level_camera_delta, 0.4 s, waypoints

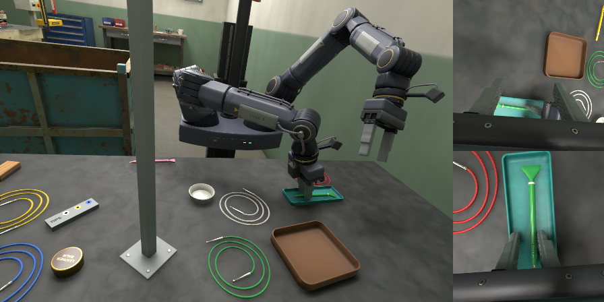R 290 408 566, 31 95 9, 27 0 -96, 25. L 390 230 501, -13 89 -43, -89 -30 -35, 70. Camera 428, 6 47 88, 99 -13 0

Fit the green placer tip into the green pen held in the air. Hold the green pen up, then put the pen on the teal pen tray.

R499492499500500500501 L500500500
